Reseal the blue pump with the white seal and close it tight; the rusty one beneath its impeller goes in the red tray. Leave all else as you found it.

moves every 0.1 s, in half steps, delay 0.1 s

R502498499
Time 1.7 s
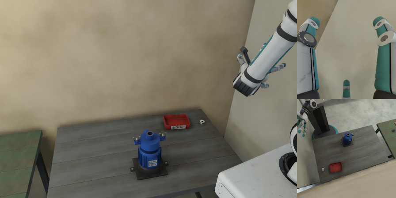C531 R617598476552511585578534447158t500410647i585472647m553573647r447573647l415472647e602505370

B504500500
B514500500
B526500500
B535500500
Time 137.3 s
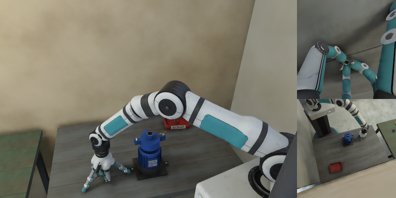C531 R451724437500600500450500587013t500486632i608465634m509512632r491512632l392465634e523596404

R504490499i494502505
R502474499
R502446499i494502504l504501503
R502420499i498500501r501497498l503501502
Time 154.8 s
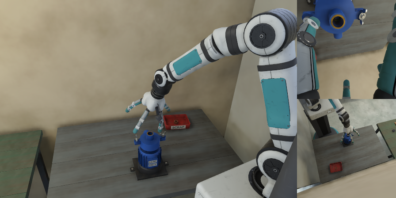C531 R502656466470592526431461561158t500410647i612464629m553572647r447573647l387464629e577539391

R527524500
R513534500
R504534499
R502522499
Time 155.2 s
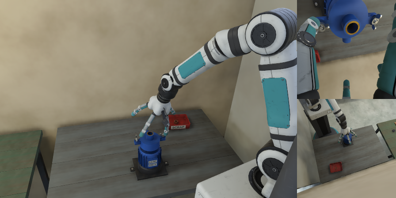C531 R507662466471592526431461561158t500410647i612464629m553572647r447573647l387464629e578539391

R502510499
hold
hold
hold
R494498498
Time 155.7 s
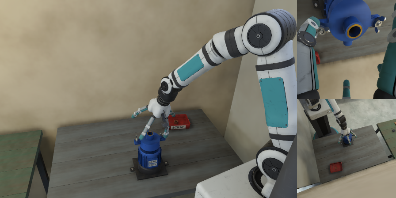C531 R507664466471592526431461561158t500410647i612464629m553572647r447573647l387464629e577540393

R488498498
R482498499
R477498501
R476498510
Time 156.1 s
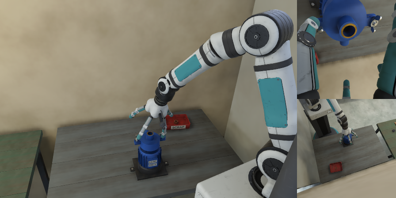C531 R503664466471592526431461561158t500410646i612464629m553572647r447573647l387464629e576540393

R480498517
R490496526
R503496532
R517498532t500504502
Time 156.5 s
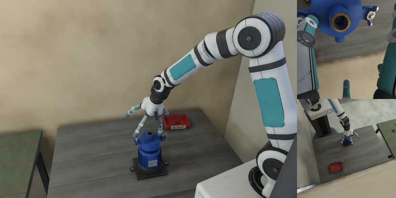C531 R500664470471592526431461562158t500407645i612464629m553572647r447573647l387464629e573542396

R527498527t500504502
R535498515t500503501
R537498503
R531500488
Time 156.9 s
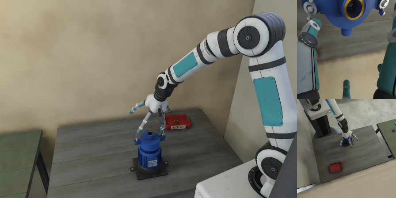C531 R504664475471592526432461562158t500414648i612464629m553572647r447573647l387464629e574542398

R521498479t500496499
R509498469t500495498
R496498465t500494498
R483498468t500494498
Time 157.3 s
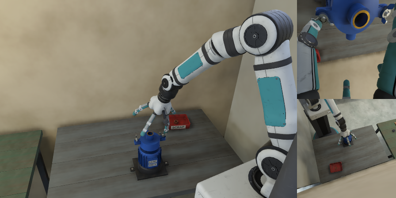C531 R507664470471592526431461560158t500412647i612464629m553572647r447573647l387464629e577540395

R473500471t500495498
R467502484
R467500499
R475498513t500504502
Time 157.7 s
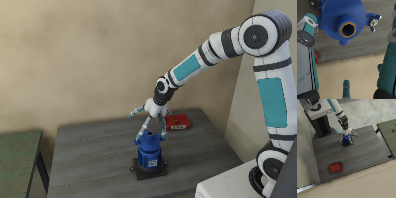C531 R502664467472592526430462561158t500404644i612464629m553572647r447573647l387464629e575541394

R487498523t500506503
R502498530t500507503
R516498532t500508503
R527496529t500508503
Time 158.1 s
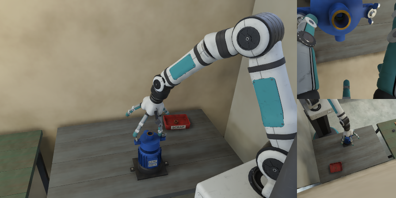C531 R500664471471592526432461562158t500407646i612464629m553572647r447573647l387464629e572542397

R534498520
R536498506
R533498495t500498499
R522498482
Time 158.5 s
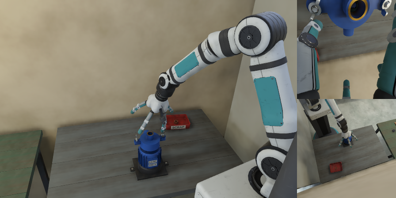C531 R506664475471592526432461562158t500416649i612464629m553572647r447573647l387464629e574542398

R513498470t500495498
R498500466t500493498
R486498464t500493498
R476500470t500494498
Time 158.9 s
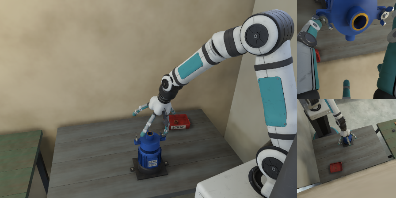C531 R507664470471592526431461560158t500412647i612464629m553572647r447573647l387464629e577541395

R469502478t500495498
R467502490
R472498508t500502500
R484498520t500504502
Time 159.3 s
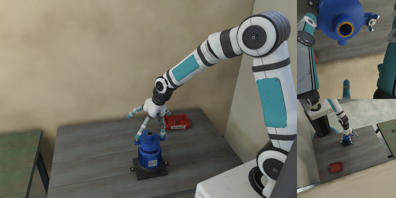C531 R501664467472592526430462561158t500404644i612464629m553572647r447573647l387464629e574541394

R495498530t500506502
R511498533t500508503
R522496532t500509503
R532498524
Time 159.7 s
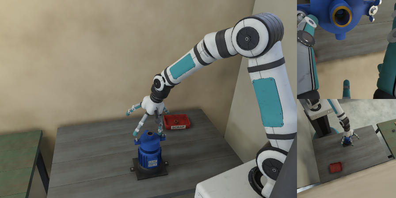C531 R500664472471592526432461562158t500408646i612464629m553572647r447573647l387464629e572543397

R536498511t500503502
R535500496
R526498483t500497500
R514498473t500495498
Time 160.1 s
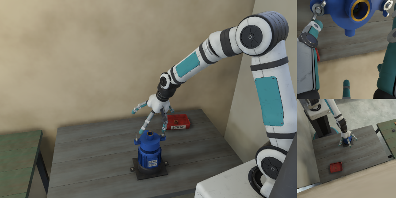C531 R507664474471592526432461561158t500416649i612464629m553572647r447573647l387464629e575542398

R503498468t500494498
R491498466t500494497
R482498470t500494498
R480500475t500494497
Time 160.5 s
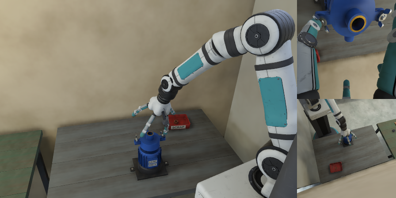C531 R507664469471592527430461560158t500412647i612464629m553572647r447573647l387464629e577540394

R478502481
R479500492
R485498500t500502501
R491498502t500504502
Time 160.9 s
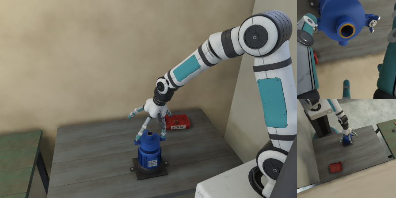C531 R502664466471592526431461561158t500404644i612464629m553572647r447573647l387464629e575541394

R495498503t500505503
R495498509t500507503
R494498513t500507503
R495498515t500507503
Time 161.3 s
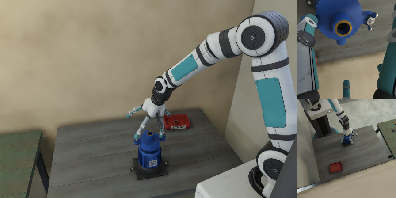C531 R501664468471592526431462561158t500406645i612464629m553572647r447573647l387464629e573542395

R499496516t500507503
R501496517t500508503
R503498518t500510504
R506498521t500511504
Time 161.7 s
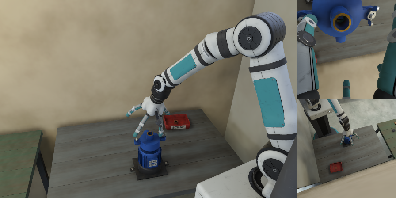C531 R500664470471592525432462562158t500405645i612464629m553572647r447573647l387464629e573542396

R508496521t500512504
R508496523t500513505
R510496524t500514505
R510496524t500515505
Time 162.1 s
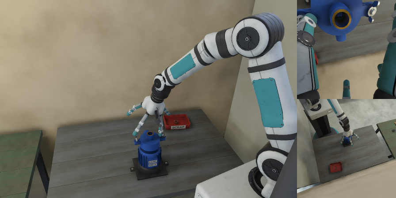C531 R500664471471593525434462565158t500404644i612464629m553572647r447573647l387464629e573543397

R512496524t500516506
Rt500517506
R508496521t500518506
Rt500519506
